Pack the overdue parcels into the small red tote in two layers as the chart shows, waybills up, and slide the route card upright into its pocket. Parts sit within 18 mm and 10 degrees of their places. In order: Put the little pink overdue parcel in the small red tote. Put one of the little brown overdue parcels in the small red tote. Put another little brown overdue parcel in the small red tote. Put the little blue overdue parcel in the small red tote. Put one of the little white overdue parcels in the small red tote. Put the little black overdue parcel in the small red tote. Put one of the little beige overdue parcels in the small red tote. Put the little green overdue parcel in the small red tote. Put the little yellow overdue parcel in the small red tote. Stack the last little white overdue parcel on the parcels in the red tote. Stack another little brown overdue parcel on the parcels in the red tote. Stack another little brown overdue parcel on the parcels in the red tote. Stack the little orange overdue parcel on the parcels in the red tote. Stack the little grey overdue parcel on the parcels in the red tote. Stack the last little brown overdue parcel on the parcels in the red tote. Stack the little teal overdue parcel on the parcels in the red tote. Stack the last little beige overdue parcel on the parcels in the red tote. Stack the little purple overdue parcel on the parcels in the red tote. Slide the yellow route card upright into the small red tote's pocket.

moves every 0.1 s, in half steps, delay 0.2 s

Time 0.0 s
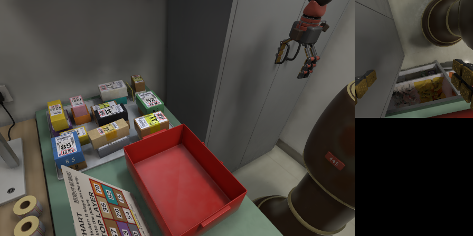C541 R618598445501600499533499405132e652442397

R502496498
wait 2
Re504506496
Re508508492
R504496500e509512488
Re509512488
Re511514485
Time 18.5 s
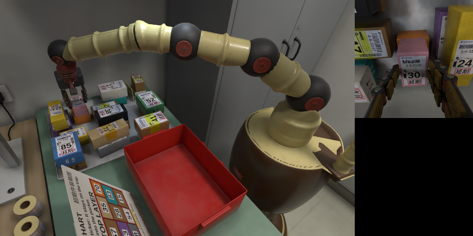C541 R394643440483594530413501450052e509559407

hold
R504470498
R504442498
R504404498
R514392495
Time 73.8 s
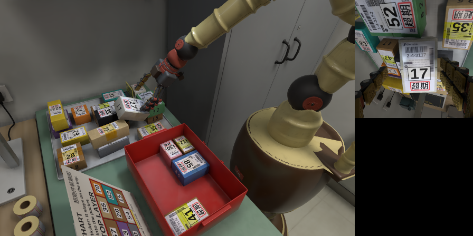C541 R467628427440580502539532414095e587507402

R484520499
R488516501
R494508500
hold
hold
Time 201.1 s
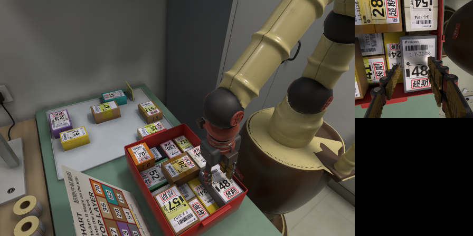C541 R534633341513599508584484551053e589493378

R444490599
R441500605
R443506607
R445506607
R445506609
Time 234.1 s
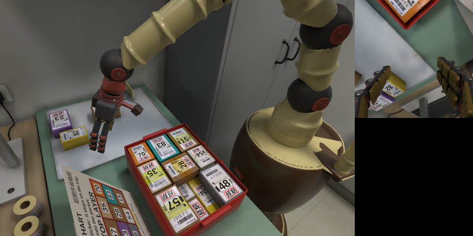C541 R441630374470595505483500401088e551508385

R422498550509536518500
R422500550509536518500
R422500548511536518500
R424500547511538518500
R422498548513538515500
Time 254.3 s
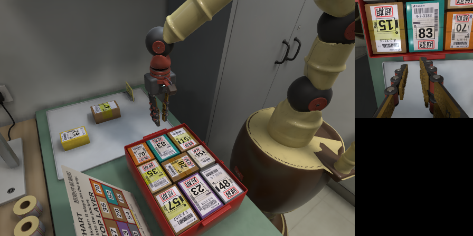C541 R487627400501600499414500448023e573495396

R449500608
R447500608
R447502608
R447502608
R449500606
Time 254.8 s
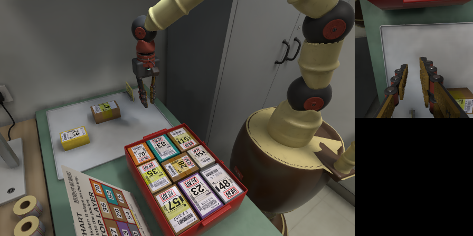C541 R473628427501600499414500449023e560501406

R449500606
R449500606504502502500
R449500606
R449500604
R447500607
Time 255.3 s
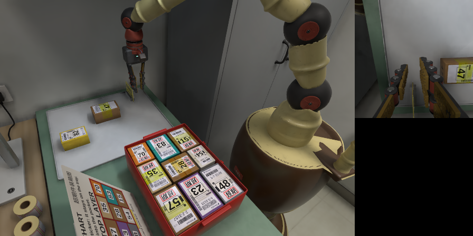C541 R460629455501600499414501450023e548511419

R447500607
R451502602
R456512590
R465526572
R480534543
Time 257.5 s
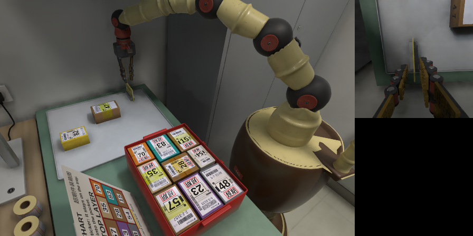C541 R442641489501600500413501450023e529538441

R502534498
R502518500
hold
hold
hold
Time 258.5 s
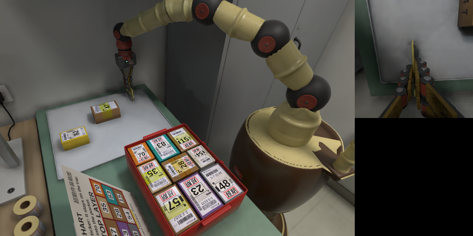C541 R442652489501600500413501451002e527543442

R502414500
R502392500
R506382496
R512386489
R527404467
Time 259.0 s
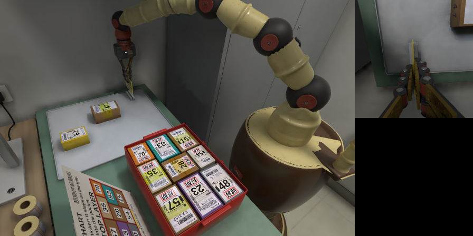C541 R442637489500600500413500451002e530536440

R545426442
R563458421
R570480413498498500500
R572498409
R572502409
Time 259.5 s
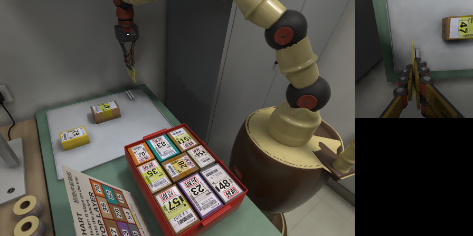C541 R450617479500600501413500451002e541519432

R572502409
R574500409
R574498409500498498500
R574498409
R572500411
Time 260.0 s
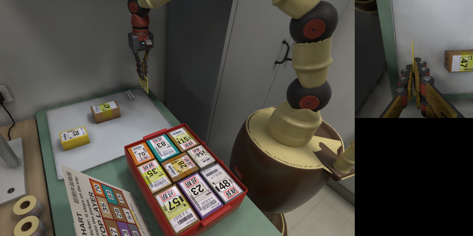C541 R468617456500600500413500450002e557504418

R572500411
R572500411
R572498409
R572500409
R572500409
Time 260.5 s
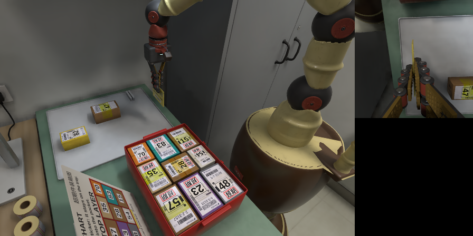C541 R486618433500600501414500449002e573495407

R572500409498498500500
R572500409
R572500409
R572500409496500498500
R572500411
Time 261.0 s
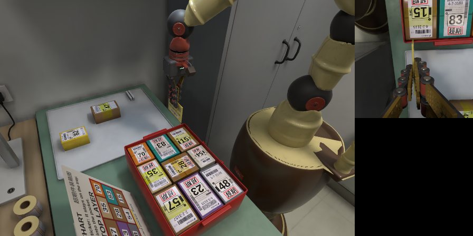C541 R504619410500600501414500449002e590490398

R572500411
R572500411498498498500
R570500411
R562500419
R555500429
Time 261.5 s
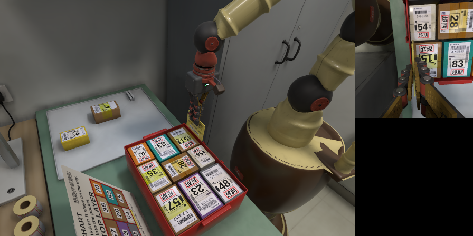C541 R522620387500600501414500448002e606488394

R542498448
R529498467
R513496483
hold
hold
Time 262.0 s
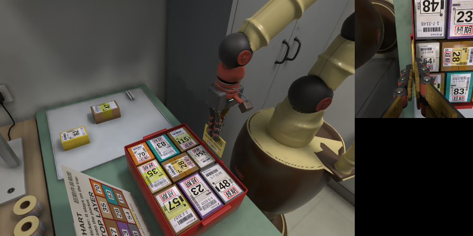C541 R535620371500600501415501448002e614488395

hold
hold
hold
R500498504
R498498506
hold
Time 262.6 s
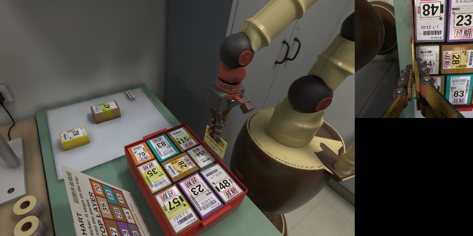C541 R535620370501600500415501448002e615488395

hold
hold
R504498502502500504500
R506500502506500506500
R508502502508498506500e502496500
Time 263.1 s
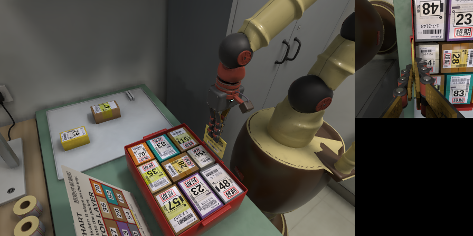C541 R535620371500600500415501448002e614488395

R508504502508498504500e498496498
R504508502506500504500e494498498
R502510502e492502496
R500506502e490502496
R498504500e490500494
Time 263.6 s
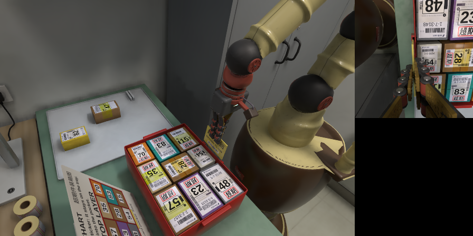C541 R536622370496600507415500447002e615488396

R498506500e488502495
R500508500e490502494
R504506498e492502496
R506502496e496500496
R504504500496500498500e494500496
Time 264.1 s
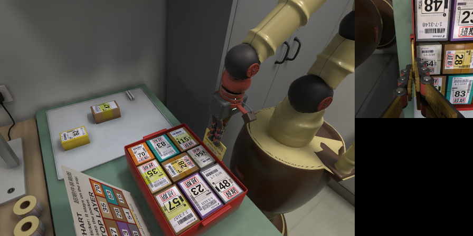C541 R536625370496600507415500447002e613488395

R500506504494500496500e490502494
R498508506494500496500e488502495
R500506506494500496500e488500497
Re494500496
hold
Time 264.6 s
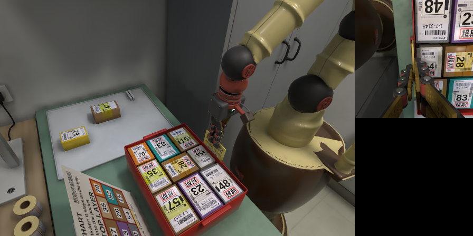C541 R536627370498600504415500447002e611488394

hold
hold
R498508504498500498500e498514500
R498518506496500498500e488516497
R500528508496500498500
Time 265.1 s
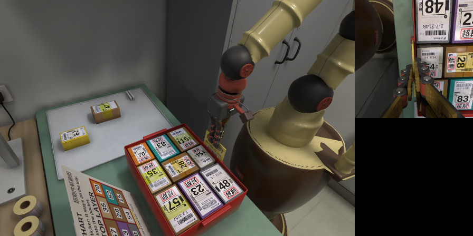C541 R536627370499600502415500447002e611488394

R498526504
R502528504
R502522502500500500519
R502510502
hold
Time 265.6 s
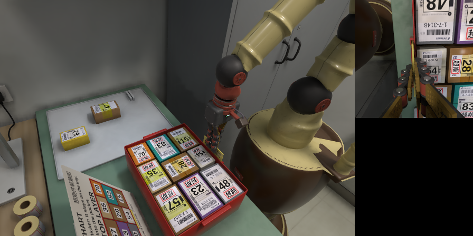C541 R535634371500600500415500447002e606491393

hold
R502498502
hold
hold
hold
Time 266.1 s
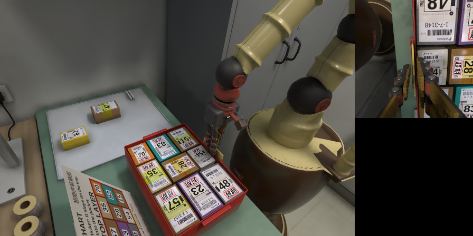C541 R536635371500600500415501447016e605491392

hold
hold
hold
hold
R500472502500500500515
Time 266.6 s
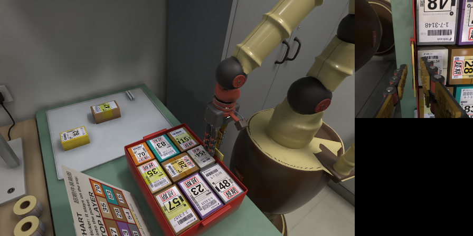C541 R536635371500600500415501447025e605491392

R500446502
R500416502
R502404504
R500400502
R502408502
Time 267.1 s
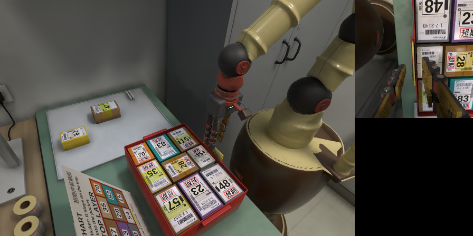C541 R535624371500600500415500447034e612490395

R502428502
R500450502
R500474502
hold
hold
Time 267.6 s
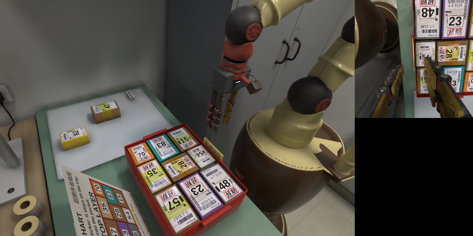C541 R535606371500600500415500447040e624488398

hold
hold
hold
hold
hold
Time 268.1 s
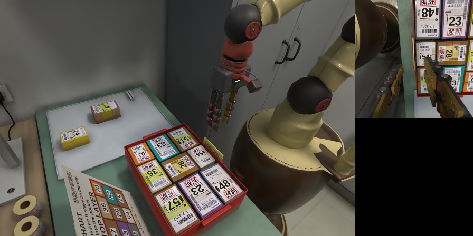C541 R535605371500600500415501447040e624488398

hold
hold
hold
hold
hold
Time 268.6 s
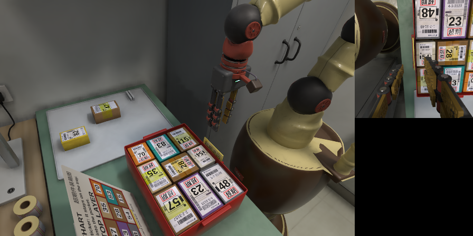C541 R535605371500600500415501447040e624488398

done
